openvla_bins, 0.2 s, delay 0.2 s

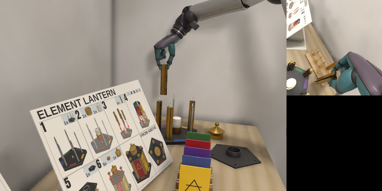R 84 -121 1124, -3 96 28, -96 5 -27, 6, tips 15 31 124, 16 60 125, 6 45 63, -10 43 56, -22 42 51. Base. Camera 1255, 3 -96 -26

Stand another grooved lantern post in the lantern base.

131 127 129 129 119 127 0 128 128 128 128 128 128 128 128 128 128 128 128 128 128 128 128 128 128
